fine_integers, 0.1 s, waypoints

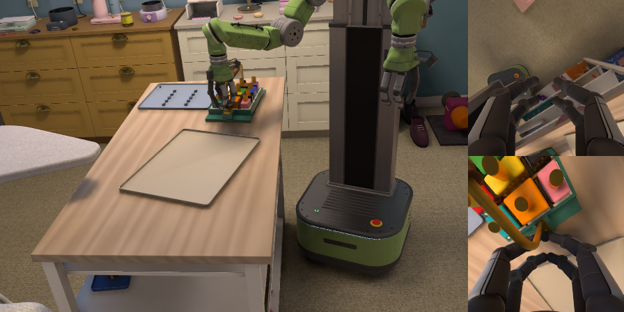R 417 -371 77, 2 -1 -100, 36 93 0, 10, tips 18 -14 146, 18 12 146, -18 7 144, -18 -5 144. L 528 239 206, 0 0 -100, 94 -34 0, 22, tips 18 19 146, 18 -19 146, -18 -19 146, -18 19 147. Base. Camera 1790 441 768, -75 -43 -49, -45 89 -9
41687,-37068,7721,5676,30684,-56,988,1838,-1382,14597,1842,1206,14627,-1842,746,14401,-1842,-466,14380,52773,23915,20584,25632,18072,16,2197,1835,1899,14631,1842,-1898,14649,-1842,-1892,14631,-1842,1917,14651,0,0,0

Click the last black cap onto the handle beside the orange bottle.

41772,-36988,7406,5665,30685,-52,0,1838,-549,14269,1842,-72,14105,-1842,61,14135,-1842,96,14046,52776,23873,20591,25631,18071,14,2150,1834,1864,14631,1842,-1892,14649,-1842,-1925,14641,-1842,1857,14663,4,-37,-5
